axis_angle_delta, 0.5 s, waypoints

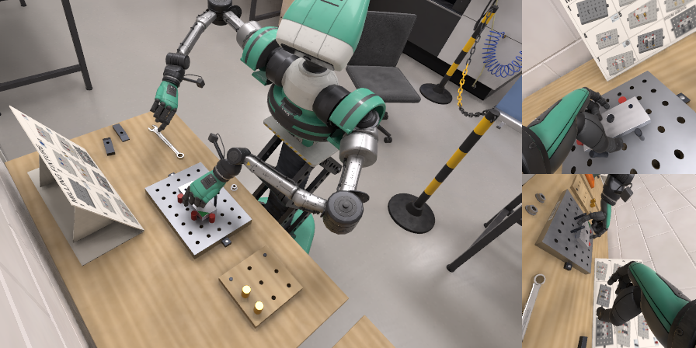R 444 -263 159, 57 -3 -82, 36 90 22, 32, tips 15 14 124, 15 79 125, 6 44 74, -10 40 67, -22 39 60. L 475 9 63, 1 -21 -98, -100 1 -1, 44, tips 15 -6 125, 15 -85 125, 7 -44 72, -10 -39 64, -21 -39 58. Base. Camera 850 564 970, -51 -43 -75, -75 64 14

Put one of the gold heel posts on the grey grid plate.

right position: 0.0 0.0 0.0; rotation: -0.25 -0.97 0.08 0.5; gripper: 3.3; thumb: 0.0 0.0 0.0; index: 0.0 0.0 0.0; middle: 0.0 0.0 0.0; ring: 0.0 0.1 0.0; little: 0.0 0.0 0.1
left position: 0.4 2.4 5.6; rotation: -0.26 -0.94 -0.23 0.6; gripper: 3.5; thumb: 0.0 -0.7 0.0; index: 0.0 0.5 0.0; middle: 0.0 0.0 0.2; ring: 0.0 0.0 0.2; little: 0.0 0.0 0.2
base: 0.0 0.0 0.1
